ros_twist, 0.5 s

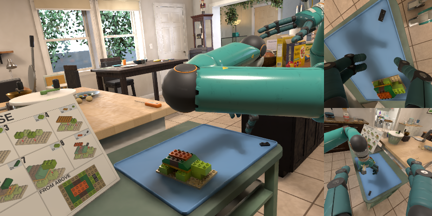R 389 20 1173, 36 86 -37, 93 -31 19, 126, tips 0 -75 146, 12 74 147, -12 74 147. L 414 176 919, 21 -5 -98, -92 33 -22, 60, tips 0 46 145, 12 -32 133, -12 -31 133. Base. Camera -44 749 1182, 82 -50 -27, -54 -83 -10

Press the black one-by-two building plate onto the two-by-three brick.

right_twist: {linear: {x: 0.000, y: 0.000, z: 0.000}, angular: {x: 0.00, y: 0.00, z: 0.00}}
right_gripper: {position: 0.126}
right_thumb: {thumb_x: 0.000, thumb_y: 0.000, thumb_z: 0.000}
right_index: {index_x: 0.000, index_y: 0.000, index_z: 0.000}
right_middle: {middle_x: 0.000, middle_y: 0.000, middle_z: 0.000}
left_twist: {linear: {x: -0.036, y: -0.186, z: -0.088}, angular: {x: 0.12, y: 0.34, z: -0.56}}
left_gripper: {position: 0.030}
left_thumb: {thumb_x: 0.000, thumb_y: -0.031, thumb_z: -0.025}
left_index: {index_x: 0.000, index_y: 0.020, index_z: -0.001}
left_middle: {middle_x: 0.000, middle_y: 0.019, middle_z: 0.000}
cmd_vel: {linear: {x: 0.000, y: 0.000}, angular: {z: 0.000}}
